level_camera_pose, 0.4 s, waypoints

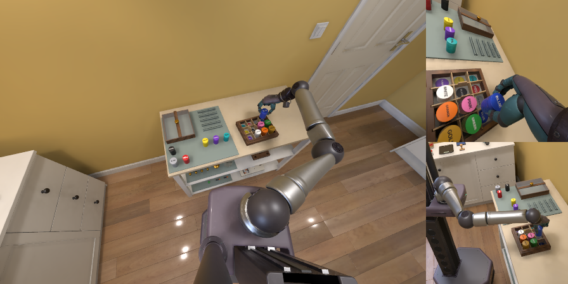R 329 682 635, -1 100 -2, -88 0 48, 33, tips 15 22 124, 23 70 125, 5 70 125, -10 42 56, -22 42 51. Base. Camera 813, 0 86 51, 100 0 0
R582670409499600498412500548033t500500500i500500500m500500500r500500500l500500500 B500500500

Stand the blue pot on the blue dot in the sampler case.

R588673413500600498412501548018t503542482i498478493m500477491
